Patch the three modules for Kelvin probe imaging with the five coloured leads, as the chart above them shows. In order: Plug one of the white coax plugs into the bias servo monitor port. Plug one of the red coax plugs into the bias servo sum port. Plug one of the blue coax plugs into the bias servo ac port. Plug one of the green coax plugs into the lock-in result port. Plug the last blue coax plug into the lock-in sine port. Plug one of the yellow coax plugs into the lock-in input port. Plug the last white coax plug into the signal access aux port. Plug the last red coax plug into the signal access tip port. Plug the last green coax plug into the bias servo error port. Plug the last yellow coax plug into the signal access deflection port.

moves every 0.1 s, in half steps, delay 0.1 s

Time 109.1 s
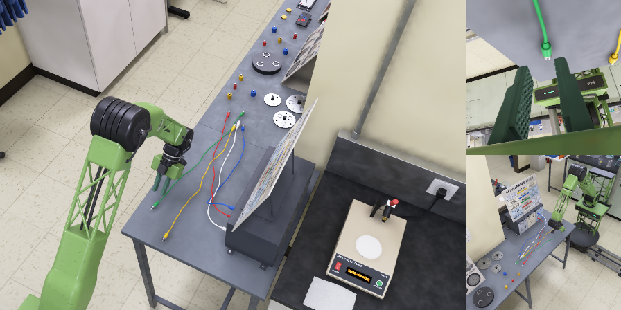C551 R448863488469579447586499449025e438724456

hold
R503500499
hold
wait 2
R495508487500504500500
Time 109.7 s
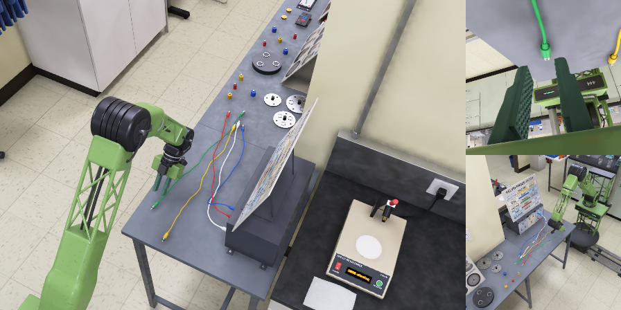C551 R449863488469579447586499449025e438724456

R488518475500510500500
R484530467500514500500
R482540466500516500500
R485538475
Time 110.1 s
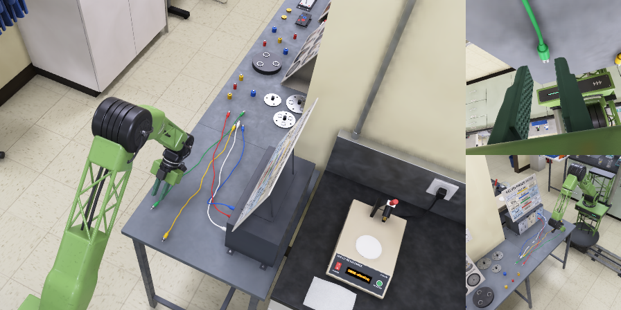C551 R446868483465579449582499442025e441724455

R492528487502504501497
R497518498
R501510498500500500500
hold
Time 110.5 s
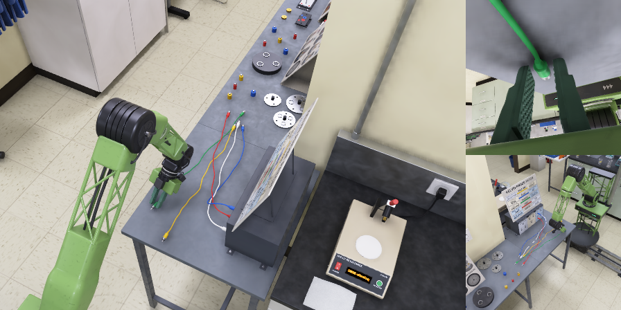C551 R445873480463579451580500440022e442726456

R500506500500500500478
hold
hold
hold
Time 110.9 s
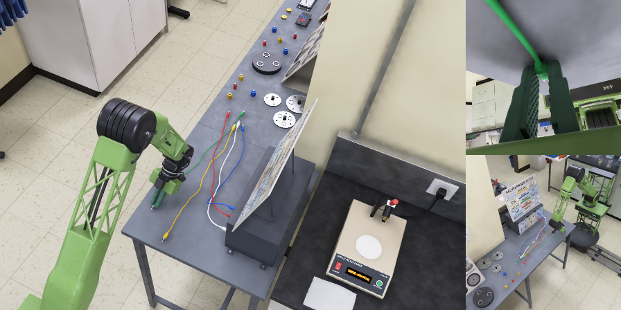C551 R445874480463579451580500440012e442726456

hold
hold
R510478500500488500500
R520452499500478500500
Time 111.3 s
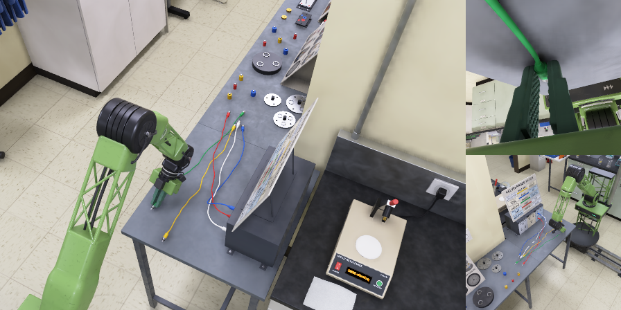C551 R446872480464579450582500442011e441725456

R534436504498468499500
R550436508498460499500
R567448512498454499500
R577458512500450500500
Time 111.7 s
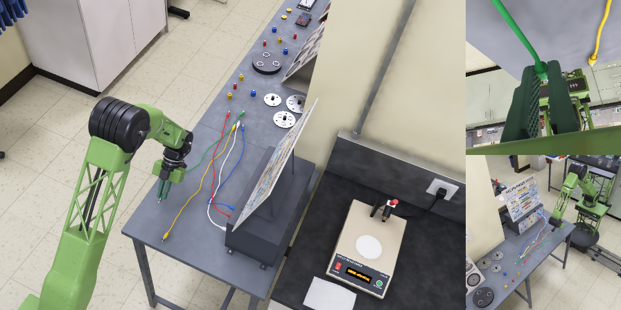C551 R456859482480579442594500467011e438720452

R582474515498448499500
R583484513498448499500
R583492513498448499500
R583496513498448499500
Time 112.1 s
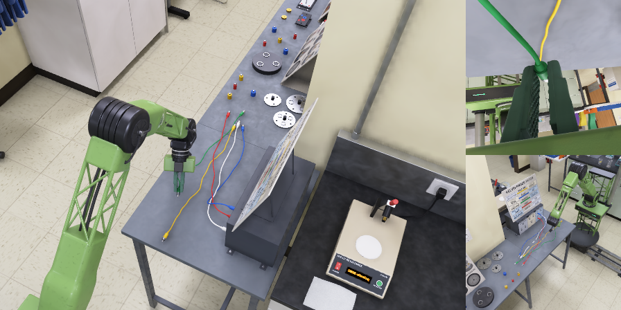C551 R473855485503578438600500505011e439721453

R580502514501448498500
R580506514501448498500
R581508509501448498500
R581510509498448499500
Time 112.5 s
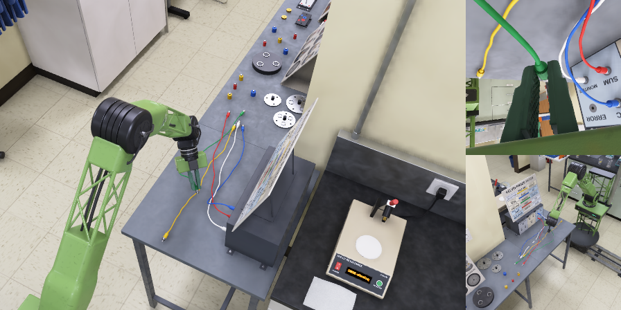C551 R491856488525579444591500541011e440722452

R584512509498448499500
R586514506501448498500
R589516501503448499500
R590518499501450498500
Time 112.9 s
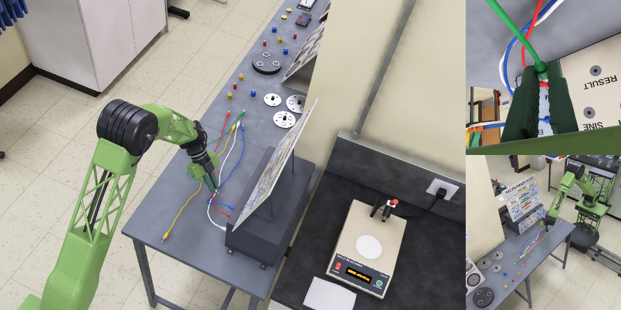C551 R509858490545578457569500572011e445721450

R585520493500456500500
R574518488500462500500
R559512485501472498500
R541512487501480498500
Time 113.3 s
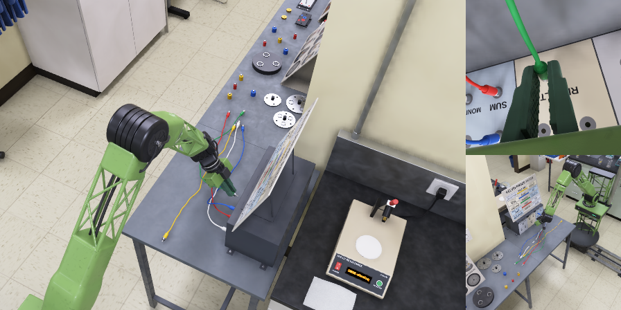C551 R524861488554578469548501588011e451722447

R520508492
R507502497
hold
hold
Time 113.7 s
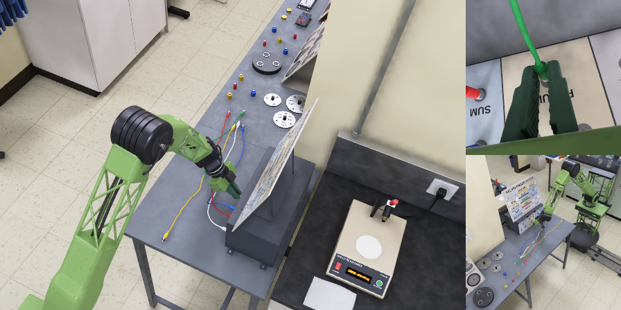C551 R528863487557578473543500590011e454721445

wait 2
R501502498501500503500
R505502496
R511502495502498501500
R511502495
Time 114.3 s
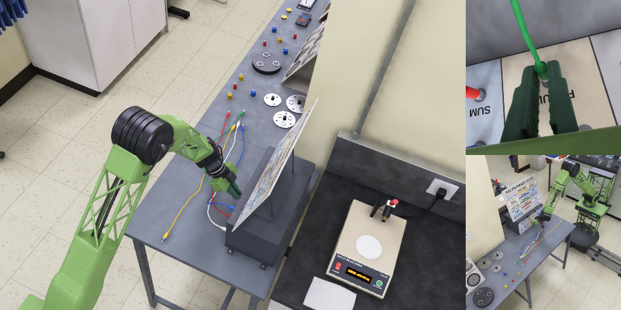C551 R529863486556579473543500590011e455721444

R509500494
R508500496
R509500497
R511500495
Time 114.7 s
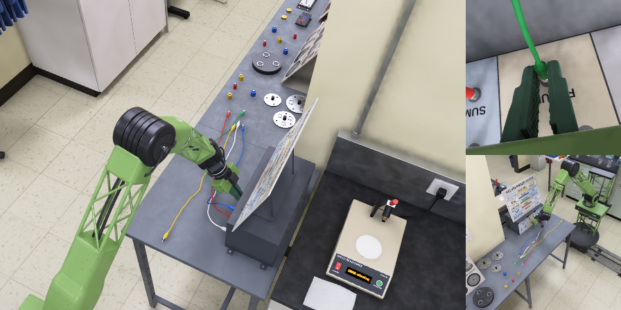C551 R530863485556579475542500591011e456721443

R513500495
R515500493
R517500492
R518500491498500499500
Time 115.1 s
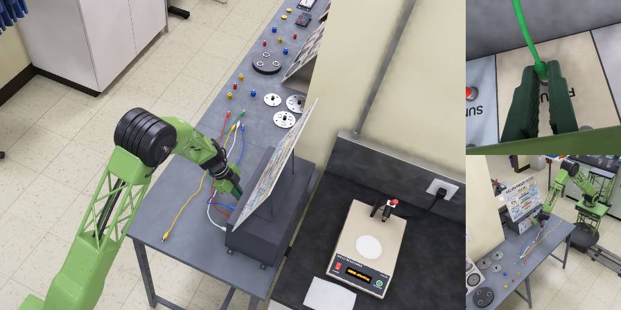C551 R532863485555580475542500591011e457721443

R517500492
R520500492
R500500500500500500500
R500500500499500497500
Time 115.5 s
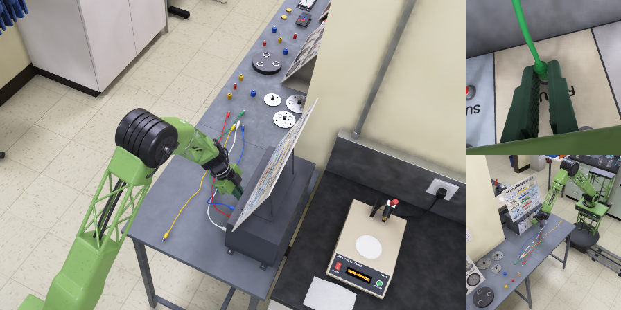C551 R532863484554580474542501591011e457721442

hold
hold
hold
hold
